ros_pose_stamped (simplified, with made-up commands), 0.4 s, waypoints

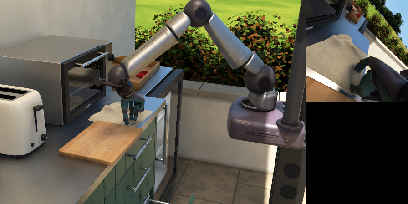R 530 134 930, -5 2 -100, -7 -100 -2, 43, tips 15 17 124, 24 76 126, 6 76 125, -10 40 66, -21 39 59. Camera 30 1467 1535, 27 -90 -35, -95 -30 3
pose: {position: {x: 0.5304, y: 0.1343, z: 0.9297}, orientation: {x: -0.999, y: 0.033, z: 0.023, w: 0.009}}
gripper: {position: 0.0434}
thumb: {thumb_x: 0.0150, thumb_y: 0.0173, thumb_z: 0.1242}
index: {index_x: 0.0235, index_y: 0.0758, index_z: 0.1258}
middle: {middle_x: 0.0064, middle_y: 0.0757, middle_z: 0.1253}
ring: {ring_x: -0.0098, ring_y: 0.0400, ring_z: 0.0658}
little: {little_x: -0.0214, little_y: 0.0387, little_z: 0.0592}

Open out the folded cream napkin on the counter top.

pose: {position: {x: 0.5297, y: 0.1330, z: 0.9262}, orientation: {x: -0.999, y: 0.032, z: 0.023, w: 0.009}}
gripper: {position: 0.0364}
thumb: {thumb_x: 0.0150, thumb_y: 0.0233, thumb_z: 0.1242}
index: {index_x: 0.0235, index_y: 0.0684, index_z: 0.1257}
middle: {middle_x: 0.0064, middle_y: 0.0697, middle_z: 0.1253}
ring: {ring_x: -0.0099, ring_y: 0.0400, ring_z: 0.0658}
little: {little_x: -0.0211, little_y: 0.0386, little_z: 0.0592}
